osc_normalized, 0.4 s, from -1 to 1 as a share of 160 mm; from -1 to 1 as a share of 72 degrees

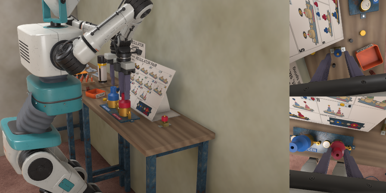R 347 -67 105, 0 0 -100, 0 -100 0, 38. L 458 242 73, 0 0 -100, -100 2 0, 43. Base. Camera -354 -1477 629, 47 82 -32, 87 -50 0

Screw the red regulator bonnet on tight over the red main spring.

[0.002, 0.002, -0.003, -0.001, 0.001, 0.630, 0.41, 0.000, 0.000, 0.000, 0.000, 0.000, 0.000, 0.34, 0.000, 0.000, 0.000]
